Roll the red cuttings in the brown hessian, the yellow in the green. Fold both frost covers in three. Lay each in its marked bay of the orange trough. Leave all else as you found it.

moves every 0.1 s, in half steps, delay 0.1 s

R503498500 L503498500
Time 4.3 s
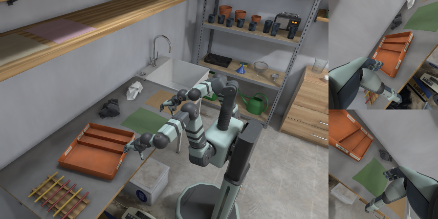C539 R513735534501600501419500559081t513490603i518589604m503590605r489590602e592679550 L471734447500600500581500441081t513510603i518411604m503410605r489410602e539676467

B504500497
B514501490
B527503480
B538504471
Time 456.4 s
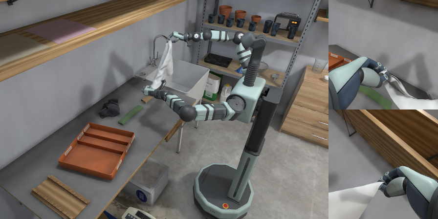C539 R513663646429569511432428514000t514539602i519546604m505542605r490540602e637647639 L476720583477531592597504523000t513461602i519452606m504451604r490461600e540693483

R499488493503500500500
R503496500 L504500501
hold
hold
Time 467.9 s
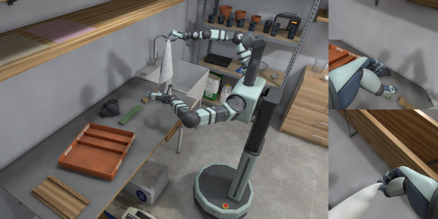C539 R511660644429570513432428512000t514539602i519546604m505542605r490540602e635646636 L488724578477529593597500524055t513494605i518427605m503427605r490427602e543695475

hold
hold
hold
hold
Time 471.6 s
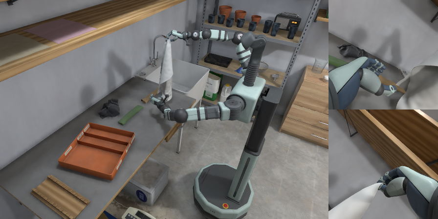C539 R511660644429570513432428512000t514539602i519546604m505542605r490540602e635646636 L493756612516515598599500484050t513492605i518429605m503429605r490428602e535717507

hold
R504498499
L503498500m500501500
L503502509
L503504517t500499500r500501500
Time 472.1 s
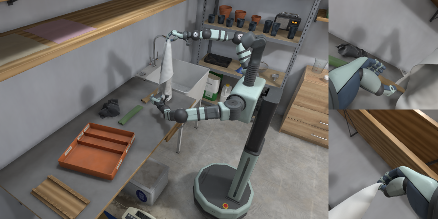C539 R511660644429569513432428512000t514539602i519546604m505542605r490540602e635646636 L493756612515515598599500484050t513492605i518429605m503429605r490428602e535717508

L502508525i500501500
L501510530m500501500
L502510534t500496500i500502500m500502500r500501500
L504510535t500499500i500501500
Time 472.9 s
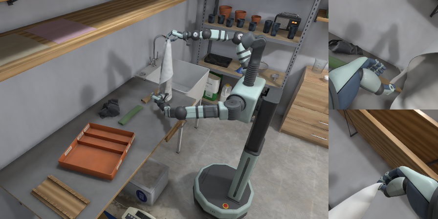C539 R511660644429569513432428512000t514539602i519546604m505542605r490540602e635646636 L492760626515515598599500484042t513487604i518433605m503432605r490431602e536722521

L507506535t500502500i500501500m500501500r500501500
L507504533t500499500i500503500m500504500r500504500
L507502527t500495499i500503500m500502500
L507500518t500500501i500500501m500501500r500501500
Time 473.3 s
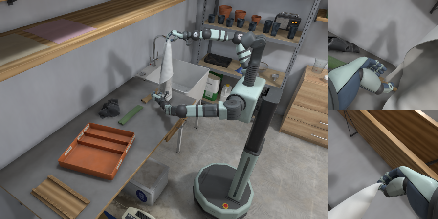C539 R511660645429570513432428512000t514539602i519546604m505542605r490540602e635646636 L493762635515515598599500484036t513484604i518436605m503435605r490435602e539726530

L506500509500500500500t500498500i500501500m500501500r500501500
Lt500503500i500499500
Lt500502500
hold
hold
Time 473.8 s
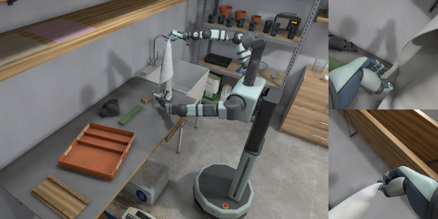C539 R511660645429569513432428512000t514539602i519546604m505542605r490540602e635646636 L494762637516515598599500484035t512484604i518437605m503437605r490436602e540726531

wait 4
Lt500497500i500503500m500503500r500503500
Lt501492499i500504500m500502500
Lt500499500i500501500m500501500r500502500
Lt500497500i500501500m500501500
L501498499t501489498i500506499m500504499r500503500
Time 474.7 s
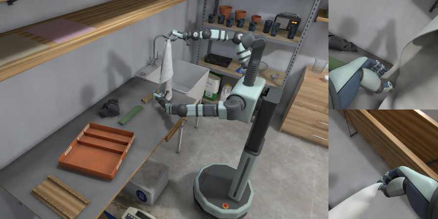C539 R511660645429569513432428512000t514539602i519546604m505542605r490540602e635646636 L494762637516515598599500484029t513480604i518439605m504439605r490439602e540726531

Lt500500501i500501500m500501500r500502500
Lt500498500i500501500r500502500
Lt499504501i500499501m500501501
L503498500t500499500i500503500m500503500r500503500
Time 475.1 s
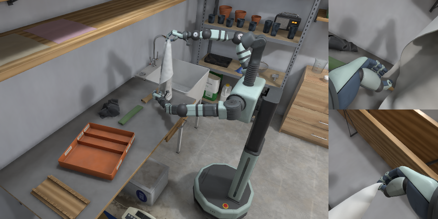C539 R511660645429569513432428512000t514539602i519546604m505542605r490540602e635646636 L494762637516515598599500484024t513478604i518441605m504440605r490441602e540726531

Lt500497499i500501500m500501500
L503498500t501486496i500507498m500503499
Lt499500500i500501500m500502500
Lt500495499i500504500r500503500
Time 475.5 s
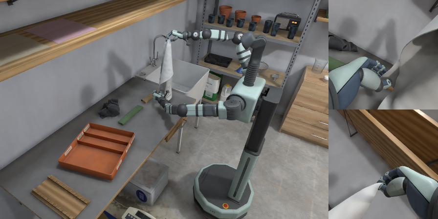C539 R511660645429569513432428512000t514539602i519546604m505542605r490540602e635646636 L494762637516515598599500484014t513471603i518445604m504443605r490444602e540726532

L503498500t499506502i500498501m500500501r500502500
Lt500500501i500502500m500503500r500505500
L503498500i500503500m500505500
L503498500t500499500i500501500m500501500
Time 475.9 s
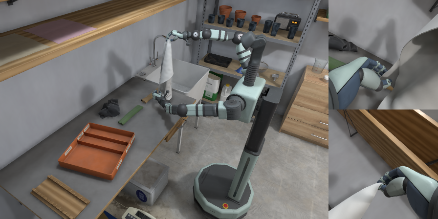C539 R511660645429569513432428512000t514539602i519546604m505542605r490540602e635646636 L494762637516515598599500484015t512473604i518446605m504445605r490447602e540726532

Lt501489497i500506499m500503499
Lt500500501i500500501m500501500
Lt500498500i500501500
Lt501490497i499506498m500504499
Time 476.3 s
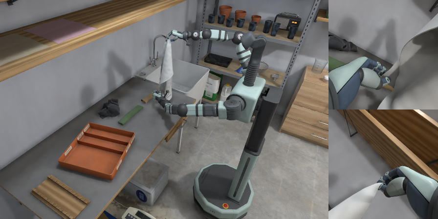C539 R511660645429569513432428512000t514539602i519546604m505542605r490540602e635646636 L494762637516515598599500484007t513469604i518449605m504448605r490449602e540726532

Lt500502500i500501500m500501500
Lt500502501i500502501m500502501r500502500
Lt500501500i500499500m500500501r500505500
Lt501488496i500506498m500503499
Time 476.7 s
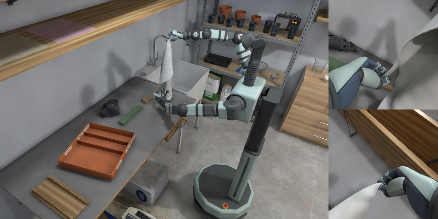C539 R511660645429569513432428512000t514539602i519546604m505542605r490540602e635646636 L494762637516515598599500484006t513469604i517451605m504450605r490450602e540726532

Lt500501501i500501500m500502500r500501500
Lt499502502i500502501m500504500r500502500
Lt499505501i500498500m500505500r500505500
Lm500505500
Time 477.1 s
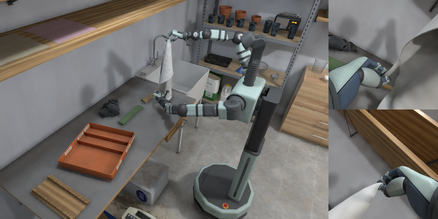C539 R511660645429569513432428512000t514539602i519546604m505542605r490540602e635646636 L494762637516515598599500484002t513468605i517453605m504453605r490454603e540726532

Li500497500m500505500r500506499
Lm500505500r500505499
Lm500505500
Lt502488496i500507498m500503498r500499500
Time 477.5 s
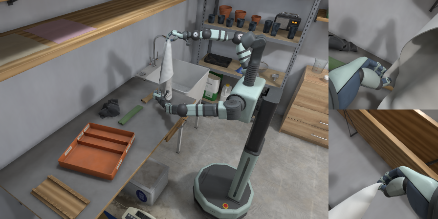C539 R511660645429569513432428512000t514539602i519546604m505542605r490540602e635646636 L494762637516515598599500484003t512470604i517450605m504459606r490461602e540726532

Lt503474488i499515494m501506495
Lt505465480i499520490m501509493r500499500
Li499517491
hold
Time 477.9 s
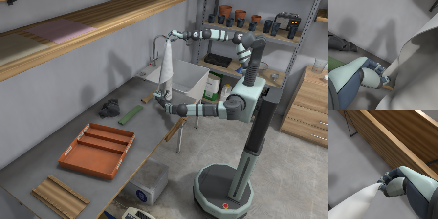C539 R511660645429569513432428512000t514539602i519546604m505542605r490540602e635646636 L494762637516515598599500484000t513466603i517454604m504457606r490460602e540726532

Lm501512493
hold
Li498519491
hold
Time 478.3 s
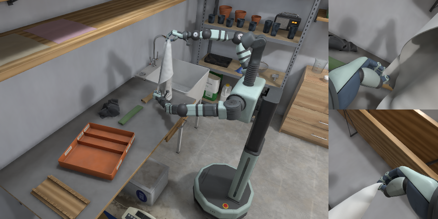C539 R511660645429569513432428512000t514539602i519546604m505542605r490540602e635646636 L494762637516515598599500484000t514464603i518453604m503458605r490460602e540726532

hold
Lm502512493r500501500
Lt504471482
hold
Lt504471482
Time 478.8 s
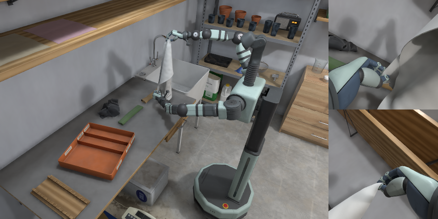C539 R511660645429569513432428512000t514539602i519546604m505542605r490540602e635646636 L494762637516515598599500484000t514463602i518452605m502460605r490461602e540726532

Li498521490
hold
Lt504471482
Lr500501500
Lm503511495
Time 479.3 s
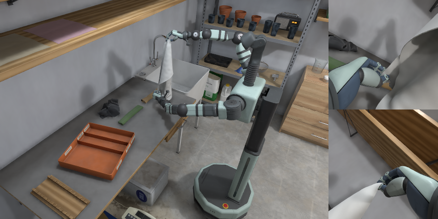C539 R511660645429569513432428512000t514539602i519546604m505542605r490540602e635646636 L494762637516515598599500484000t514462602i518452605m502460605r490462602e540726532

hold
Lm503511494
R507502502 L500494492497502503500
R513506510 L496486484493504507500t504471481i498522489
R520510517499498499500 L491478473489504511500
R525514523500496497500 L488472464486506514500
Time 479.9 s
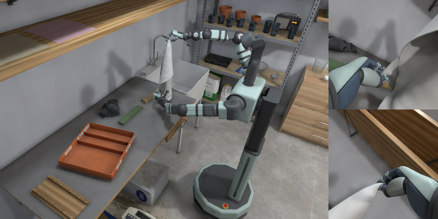C539 R512661646429569513432428512000t514539602i519546604m505542605r490540602e636646637 L493761636516518597599502483000t514462602i518451605m502460605r490462602e539724530

R528518526 L487470457483508517500
R531520526500498497500 L488466456483508520500
R531520526499496499500 L488466456481508518500e488458462
R531522526499496499500 L488464456481508518500t503471482
